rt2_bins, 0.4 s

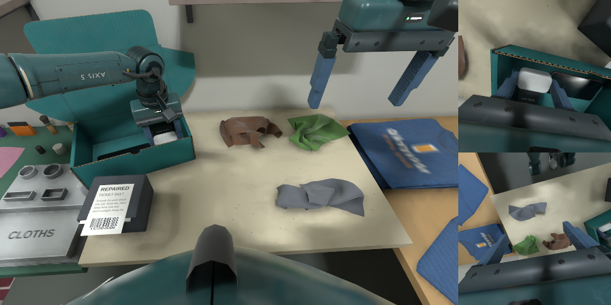R 366 -198 316, 0 0 -100, 0 100 0, 110. L 556 148 69, 0 1 -100, -33 95 1, 63. Base. Head -3 48. Camera 108 -4 496, 67 -4 -74, -5 -100 0

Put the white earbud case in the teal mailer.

0 128 128 128 128 128 128 0 128 128 110 128 128 128 132 128 128 128 128 128
